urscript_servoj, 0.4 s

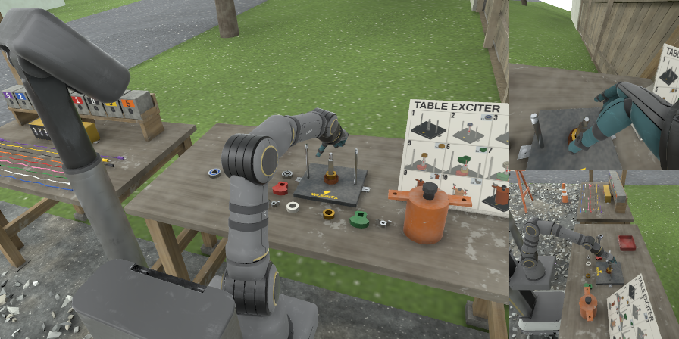R joints -14 15 -23 95 15 27 29, 601 -26 962, 27 36 -89, 81 -59 0, 57, tips 13 -10 103, 13 84 105, 5 37 62. Torso joints 428. Base. Camera -332 -270 1532, 73 41 -54, 41 -90 -13
servoj([-0.2357, 0.2642, -0.3957, 1.6621, 0.2551, 0.4626, 0.4992])
rq_move(73)
set_thumb([0.013, -0.010, 0.103])
set_index([0.013, 0.084, 0.105])
set_middle([0.005, 0.037, 0.062])
set_torso([0.428])
set_base([0.000, 0.000, 0.0000])

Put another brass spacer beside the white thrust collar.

servoj([-0.1829, 0.3132, -0.3367, 1.7440, 0.3327, 0.3336, 0.4203])
rq_move(126)
set_thumb([0.013, 0.001, 0.104])
set_index([0.012, 0.077, 0.105])
